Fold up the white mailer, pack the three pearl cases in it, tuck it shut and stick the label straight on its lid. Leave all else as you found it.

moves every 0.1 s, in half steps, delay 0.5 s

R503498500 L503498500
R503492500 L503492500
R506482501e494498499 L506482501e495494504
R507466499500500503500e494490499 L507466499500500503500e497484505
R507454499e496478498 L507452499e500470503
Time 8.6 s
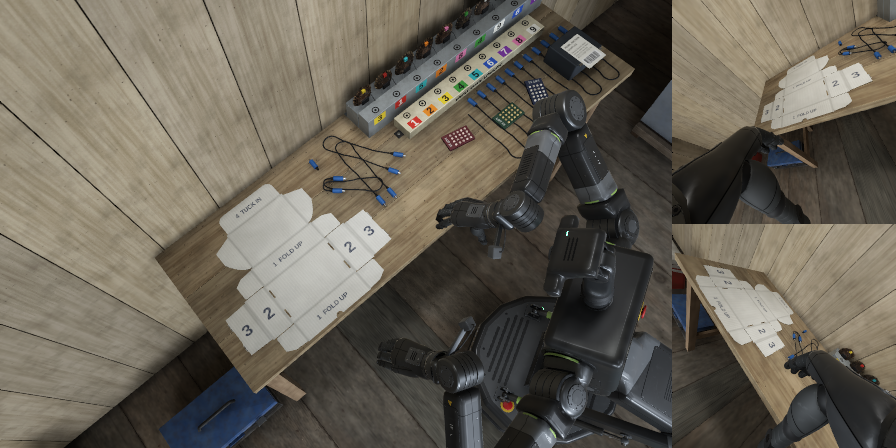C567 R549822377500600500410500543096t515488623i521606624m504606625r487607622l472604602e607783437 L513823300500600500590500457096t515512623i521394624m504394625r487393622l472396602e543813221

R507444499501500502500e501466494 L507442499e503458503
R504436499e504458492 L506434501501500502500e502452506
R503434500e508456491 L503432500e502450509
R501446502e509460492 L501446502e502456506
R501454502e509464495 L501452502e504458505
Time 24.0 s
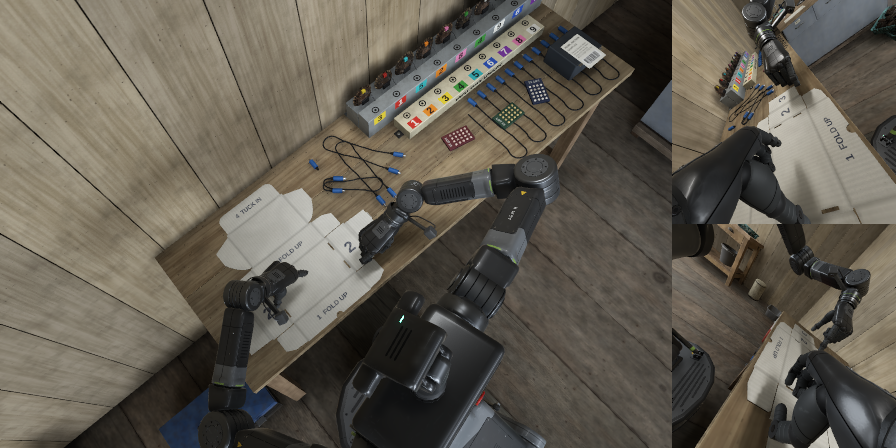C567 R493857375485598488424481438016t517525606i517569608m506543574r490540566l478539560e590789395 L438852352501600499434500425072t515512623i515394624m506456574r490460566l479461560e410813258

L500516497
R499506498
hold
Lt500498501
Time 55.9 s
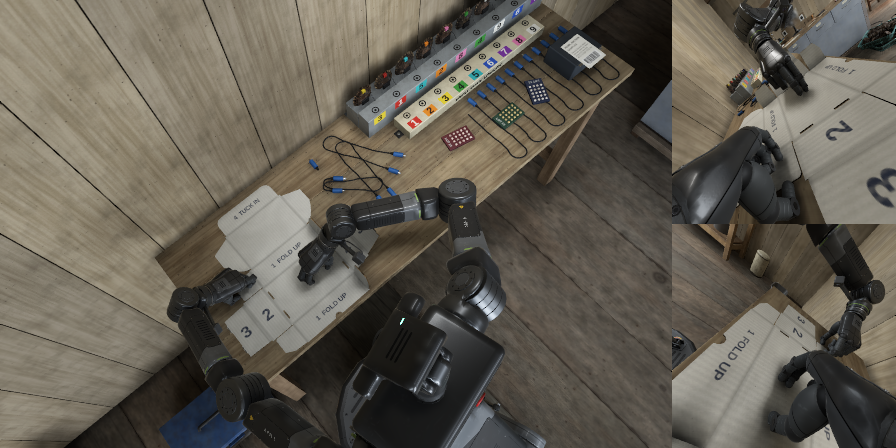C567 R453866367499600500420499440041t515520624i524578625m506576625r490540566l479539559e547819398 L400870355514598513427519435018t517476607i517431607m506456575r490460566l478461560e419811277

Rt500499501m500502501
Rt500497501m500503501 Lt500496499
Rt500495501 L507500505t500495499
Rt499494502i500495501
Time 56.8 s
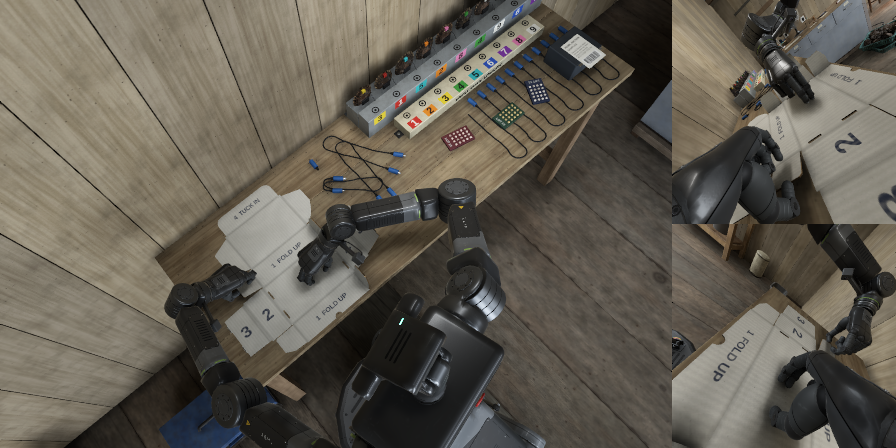C567 R453866366499600500420499440035t516525623i524576625m507575625r490540566l479539559e547819397 L401864356514598513427519434018t517476606i517431607m506456575r490460566l478461560e417811274

Rt499486501m501500500 L500530500503500497500t500503501
Rt499484501i501499499m501499500 L507524505
Rt499484501i501500499 L512512511505500496500
Rt498482501i501501500m500499500 L510498510508502491500
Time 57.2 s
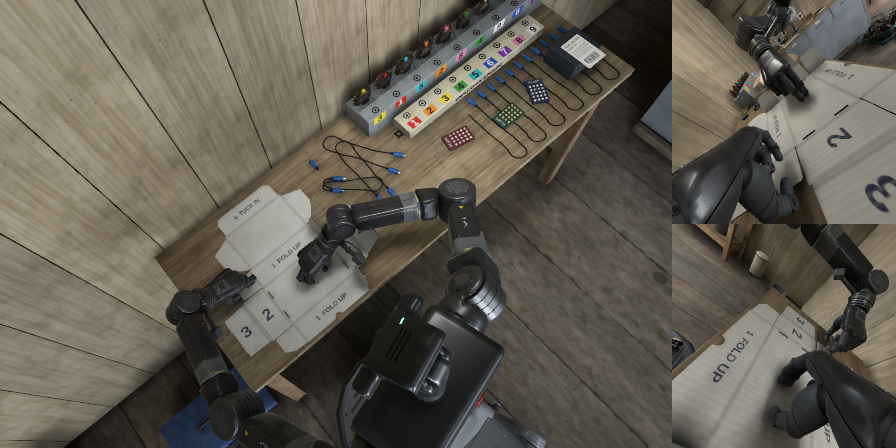C567 R453866366498600500420498440037t516525624i523575626m506578626r490540566l479539559e547819397 L400865353510598518426519435013t517472605i517431607m506456575r490460566l478461560e415815268

Rt498481501i500502500 L508494507515502483500
Rt498480501i500502500m500499500 L504490502520502477500
Rt499479501i500503501 L503486500526502472500
Rt499478501i500503501m501499501 L504480502523504474500
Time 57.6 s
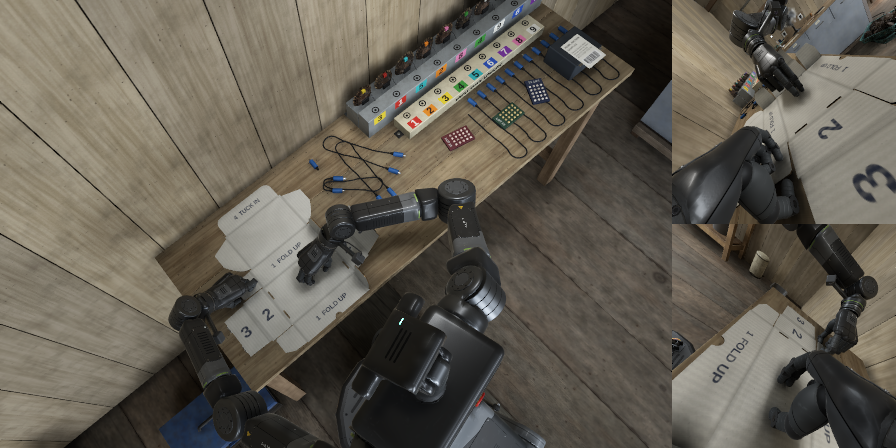C567 R453866366498600500420499440037t516524624i524574625m506578625r490540566l479539559e547819397 L400870353511598519426521436016t517475606i517431607m506456575r490460566l478461560e416817268

R514528504500500497500t499478501i500503501 L507474505515502483500
Rt499479500i500504500 L512468511503502495500
Rt499482500 L518462516495500504500
Ri499504500 L526464523489500512500e488498479
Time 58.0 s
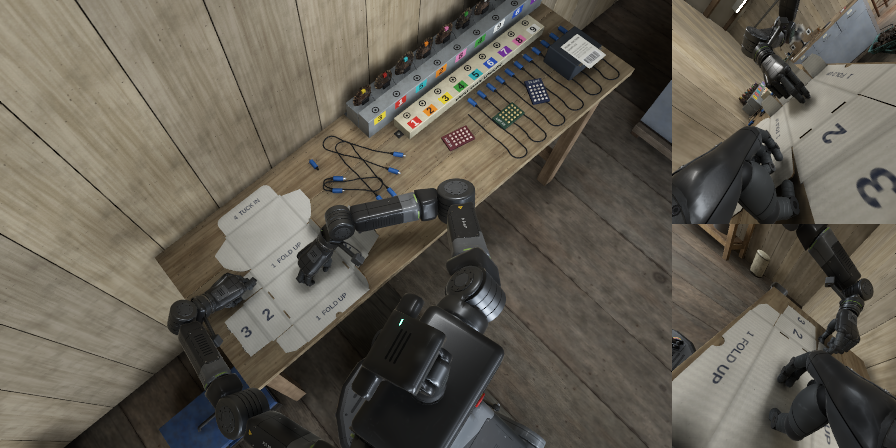C567 R453866366499600500420499440038t515523623i524574625m506577625r490540566l479539559e547819397 L401868353521594528429535439017t517475607i517431607m506456575r490460566l478461560e417818269

Rt499489500 L535470531484498518500
Rt500493500 L543480537482498522500
Rt500497500 L543488537482498522500
Rt501500500m500498500 L545496540484498518500
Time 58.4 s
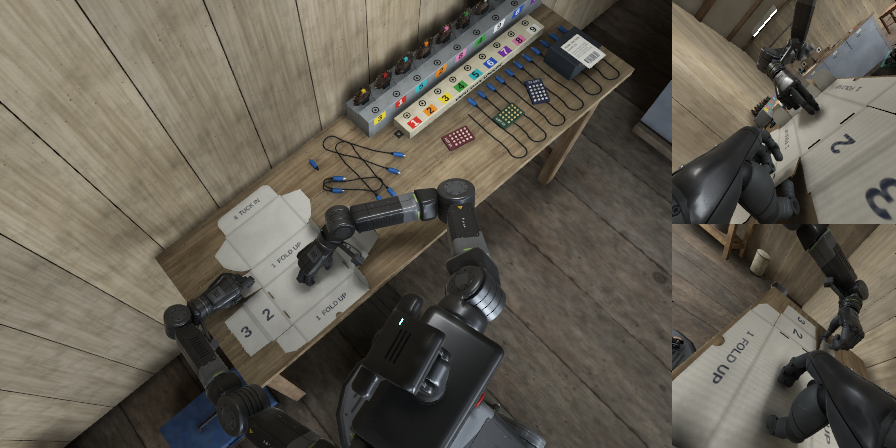C567 R453866366499600501420499440048t515513624i524575625m507577625r490540566l479539559e547819397 L402864354530589535431545443017t517475606i517431607m506456575r490460566l478461560e418817271

Rt501503500 L548500544486498514500
Rt501506501i500501501 L549508545490498510500
Rt501508501m500496501 L548516544
Rt501510501i501500501 L543528537
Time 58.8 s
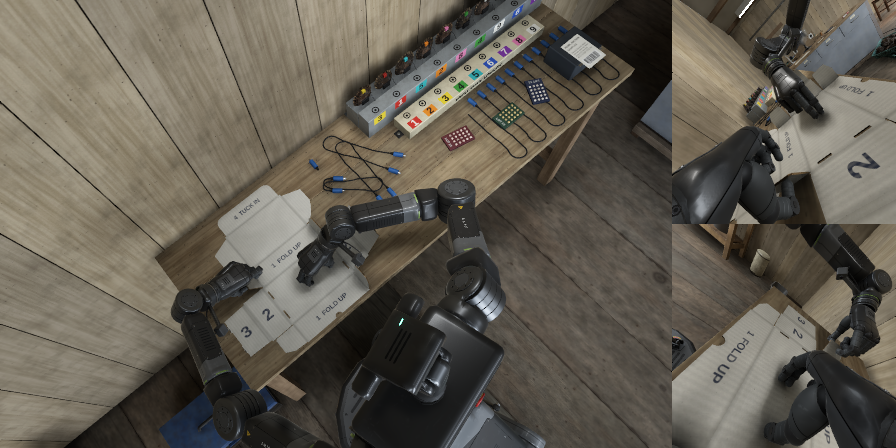C567 R453866366498600501420499440057t514505625i523577625m506578625r490540566l479539559e547819397 L408859360519595526428531439017t517475606i517431607m506456575r490460566l478461560e416817268

Rt502511499i501498500m500498500 L534536529
Rt502512499 L525536521
Rt502514499i501497500 L514532514
Rt502515499i500496500 L506522508
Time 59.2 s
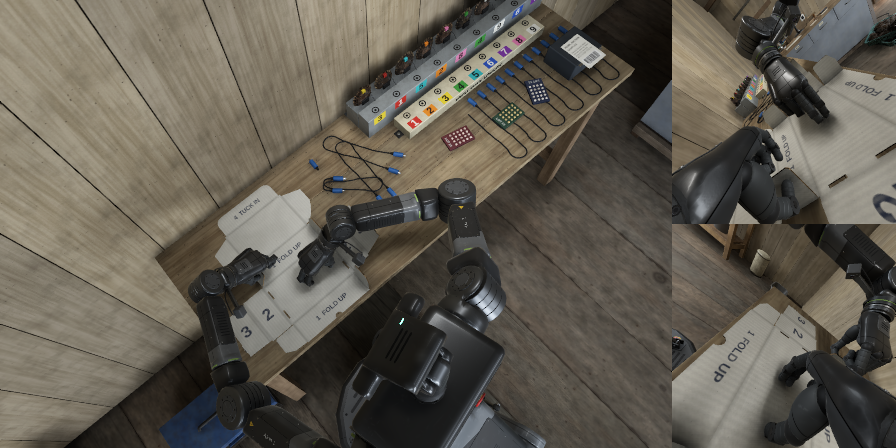C567 R453866366499600501420499440056t514507625i523579625m506577625r490540566l479539559e547819397 L417860367510598518426519436017t517475607i517431607m506456575r490460566l478461560e418815273

Rt502517499i500494500 L501512502
Rt502518499 L495486494497500497500
Rt502517499i500493500 L489460486491500492500t499500500
Rt502516499i500492500 L483432473490500490500e470468485
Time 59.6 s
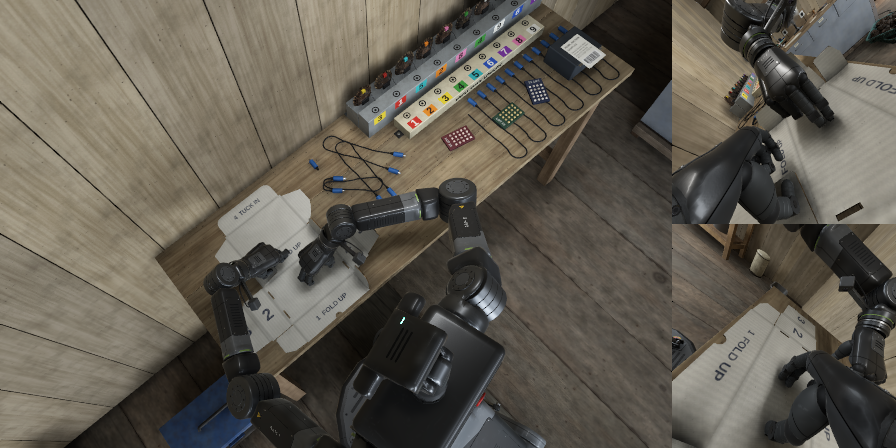C567 R454866366498600500420499440055t514508624i524580626m507576625r490540566l479539559e548819398 L423866372510598518426519436016t517475606i517431607m506456575r490460566l478461560e423817278

Ri500491500m499499500 L479420455e456474458
Ri500490499m499500500 L481428428e447492422
Ri499489499m500501500 L486450403t501500500
Rt501507499m500502500 L491472384
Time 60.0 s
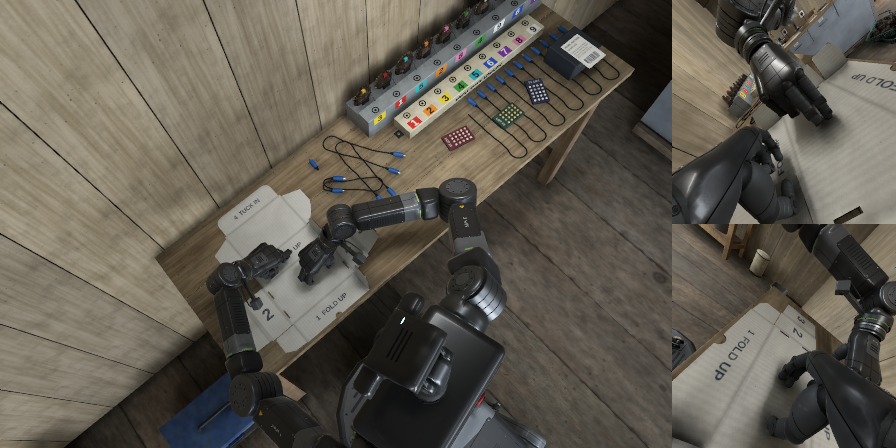C567 R454866366499600500420499440048t515515624i524581626m507576625r490540566l479539559e548819398 L424867372511598517426519435016t517475606i517431607m506456575r490460566l478461560e424818279

Rt501505499i499490499m501502500 L496486377
Rt501503500i499490499 L505498378
Rt500501500m501502500 L517510381
Rt500499501m500502500 L528524385e499518380
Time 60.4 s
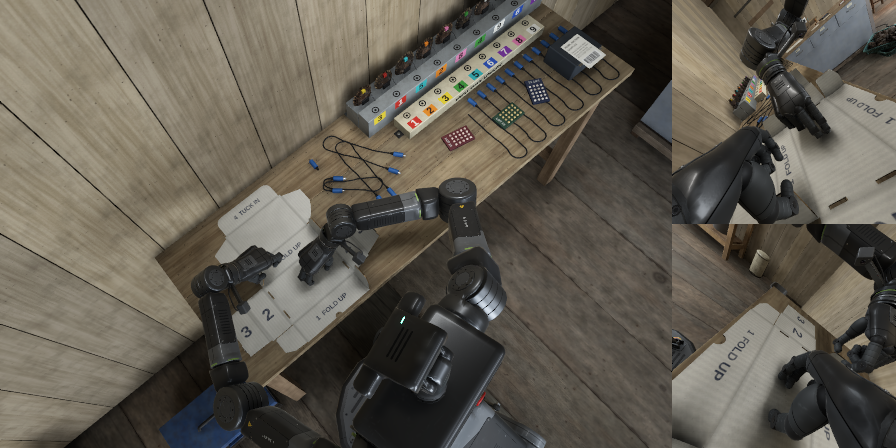C567 R454866366499600500420499440039t516522624i524579626m506575625r490540566l479539559e547819398 L420853363514598513427519435016t516475606i517431607m506456575r490460566l478461560e417814272

Rt500497501 L538532390
Rt500496501 L538550407
Rt500495501m500499500 L537570431
Rt500494501 L527566460
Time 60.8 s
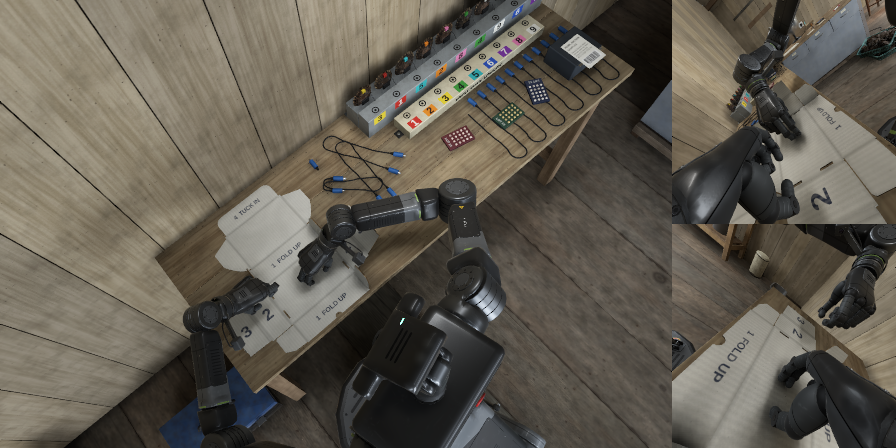C567 R453866366498600500420498440036t516525623i524577625m507576625r490540566l479539559e548819397 L420851340513598514427519434016t517475606i517431607m506456575r490460566l478461560e410818249

Rt500493501 L515540483
Rt500492501i500493499
Rt500491501
Rt500490502i500494499
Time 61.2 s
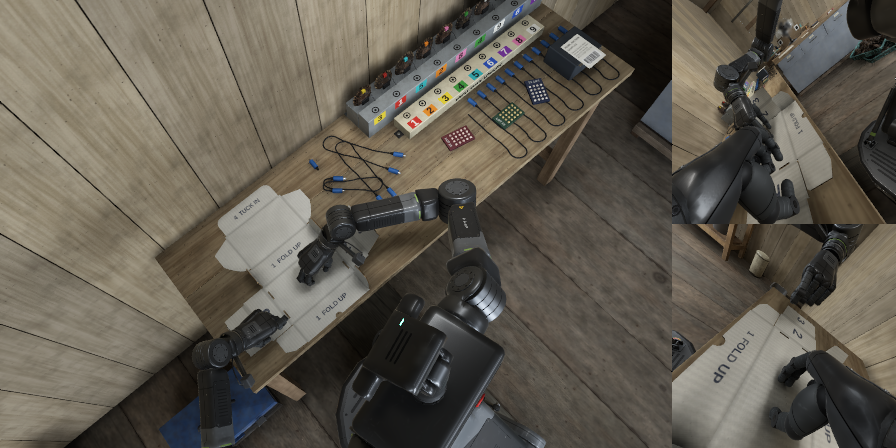C567 R453866366498600500420499440037t515524623i523575625m506577625r490540566l479539559e547819397 L427858320514598514427519435016t517475606i517431607m506456575r490460566l478461560e411822227

Rt500488502
Rt500487502i500498500
Rt500485502i500504501 L499498506
Rt500484502i500506501 L499498508
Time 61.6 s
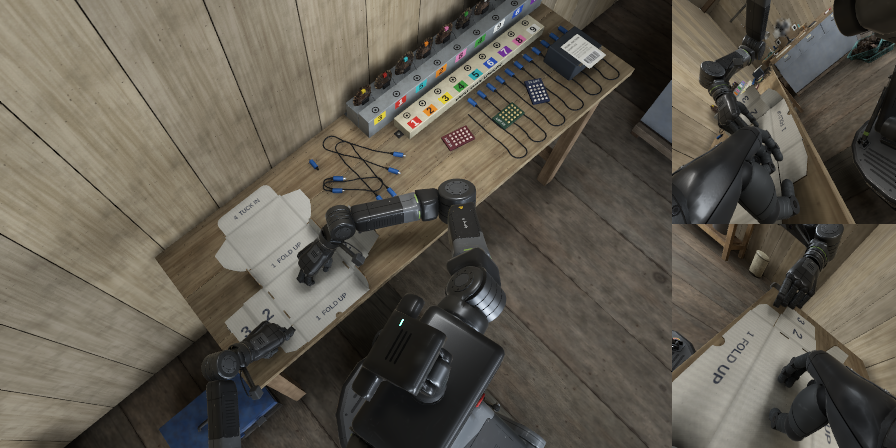C567 R453866366498600500420499440037t515523623i523574625m506576625r490540566l479539559e547819397 L429865316514598513427519435016t517475606i517431607m506456575r490460566l478461560e414825221

Rt500483502i500507501m500499501
Rt500481502i501508501
Rt500480502i501508501
Rt500479501i501507501
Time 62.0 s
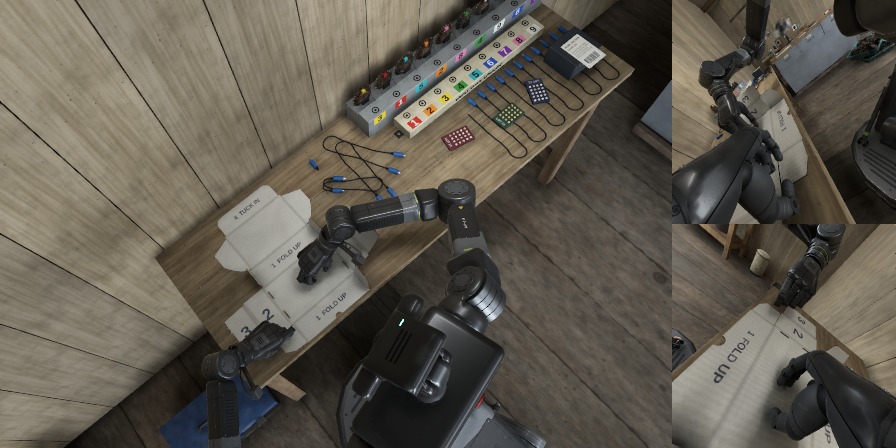C567 R453866366499600501420499440034t515523623i523569624m506577625r490540566l479539559e547819397 L429865316514598513427519435016t517475606i517431607m506456575r490460566l478461560e414825222

R512528506t500478500
Rt500477500 L501516504
Rt500479500i500504500m500501500 L502534506497500500500
L505538506
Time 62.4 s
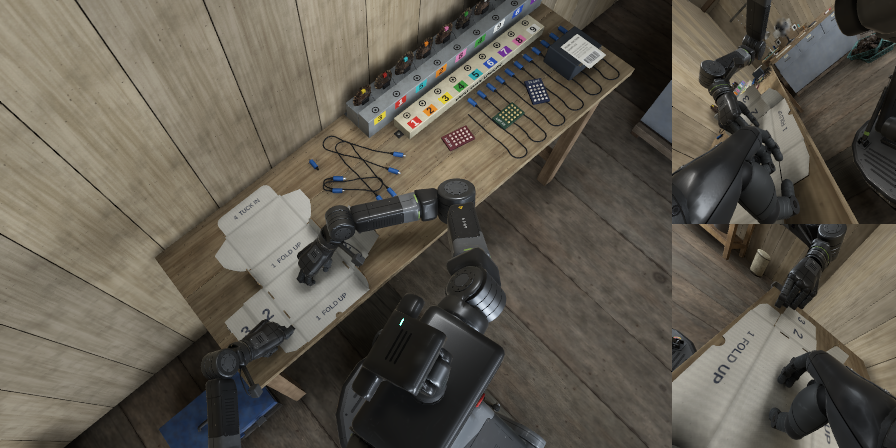C567 R453866366499600501420499440037t515523624i524574625m506576625r490540566l479539559e547819397 L429865317514598513427519435016t517475606i517431607m506456575r490460566l478461560e414825222

Rt500487500i500503500 L506526508
Rt500490500 L509512511
Rt500494500i500502500 L513506513
Rt500498500 L512504511
